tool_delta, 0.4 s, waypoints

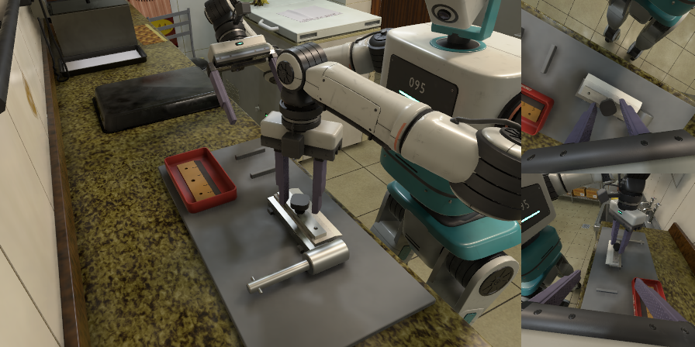R -16 381 783, 33 67 -67, -90 1 -44, 128. L 52 469 574, 0 100 0, 89 0 -45, 54. Base. Camera 543, -3 58 82, 100 5 0

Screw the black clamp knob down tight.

L500500495500500500508 B500500500
